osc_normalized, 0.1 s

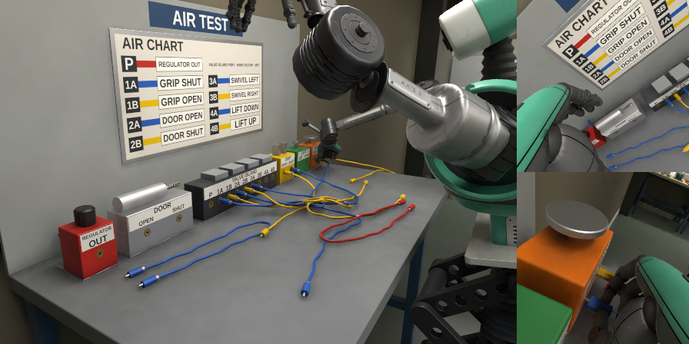R 662 -473 33, 36 -13 -92, 3 -99 15, 1, tips 19 35 106, 19 57 108, 7 45 62, -10 43 56, -22 42 51. L 469 239 487, 0 0 -100, -100 0 0, 96, tips 15 12 123, 21 -106 124, 4 -106 125, -13 -107 122, -28 -104 102. Base. Camera 34 911 404, 54 -80 -27, -83 -56 0

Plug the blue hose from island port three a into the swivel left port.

[0.018, 0.001, 0.001, 0.000, 0.000, 0.000, 1.00, 0.000, 0.000, 0.000, 0.000, 0.000, 0.000, 0.000, 0.000, 0.000, 0.000, 0.000, 0.000, 0.000, 0.000, 0.000, 0.000, 0.000, 0.000, 0.000, 0.000, 0.000, -1.00, 0.000, 0.000, 0.000, 0.000, 0.000, 0.000, 0.000, 0.000, 0.000, 0.000, 0.000, 0.000, 0.000, 0.000, 0.000, -0.001, 0.000, -0.001]
